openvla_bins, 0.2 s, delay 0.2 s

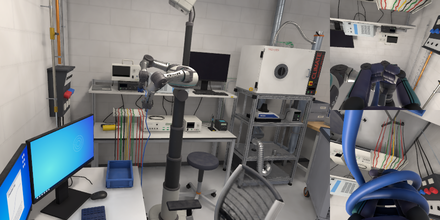R -191 -141 1796, -18 70 69, -87 23 -45, 0, tips 0 23 79, 8 -18 87, -8 -17 88. L -160 -76 1733, -21 -23 95, -98 -1 -22, 0, tips 0 -17 72, 8 12 69, -8 12 69. Camera 1756, 8 -96 -26

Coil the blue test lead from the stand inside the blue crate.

128 128 128 128 128 128 0 128 128 128 128 128 128 128 128 128 128 129 127 128 128 128 0 128 128 128 128 128 128 128 128 128
